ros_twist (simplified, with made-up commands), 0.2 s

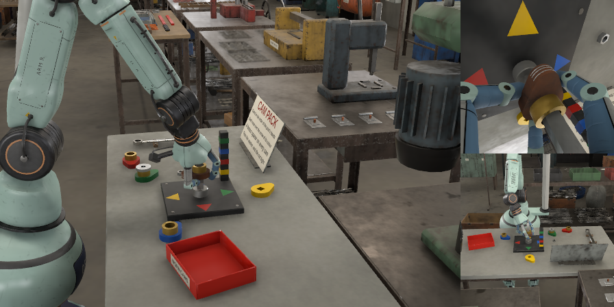R 342 73 68, 23 41 -88, 43 77 47, 37, tips 0 -22 135, 28 11 150, -26 11 150. Base. Camera 186 -1155 640, 17 91 -38, 98 -19 0

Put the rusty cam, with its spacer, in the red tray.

twist: {linear: {x: 0.004, y: 0.000, z: 0.053}, angular: {x: 0.00, y: 0.00, z: 0.00}}
gripper: {position: 0.022}
thumb: {thumb_x: 0.000, thumb_y: 0.000, thumb_z: 0.000}
index: {index_x: 0.000, index_y: 0.000, index_z: 0.000}
middle: {middle_x: 0.000, middle_y: 0.000, middle_z: 0.000}
cmd_vel: {linear: {x: 0.000, y: 0.000}, angular: {z: 0.00}}
